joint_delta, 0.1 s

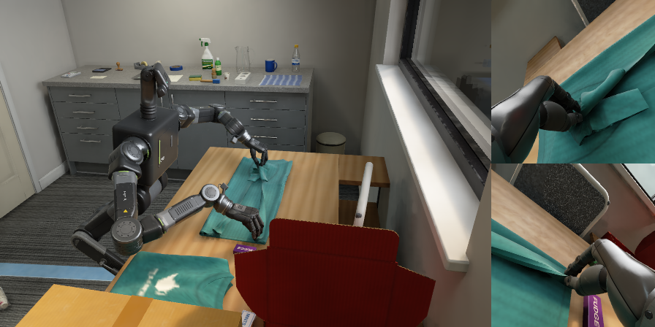R joints 49 58 -51 122 -163 65 -117, 547 -245 35, 36 0 -93, 93 0 36, 0, tips 15 38 125, 22 51 126, 8 51 126, -13 47 122, -28 49 109. L joints 57 69 -55 134 39 -74 63, 455 260 47, 11 0 -99, -99 0 -11, 0, tips 16 -38 125, 22 -51 126, 4 -47 125, -13 -47 122, -28 -49 109. Torso joints 191. Base. Camera 806 -1338 879, -23 86 -45, 97 24 -4

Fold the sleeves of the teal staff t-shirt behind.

R518489496478532505480501t505541477i497474487m496487493r500500500l500501500 L504489498484505498490500t505457476i496526487m502511494l500499500 B500500500
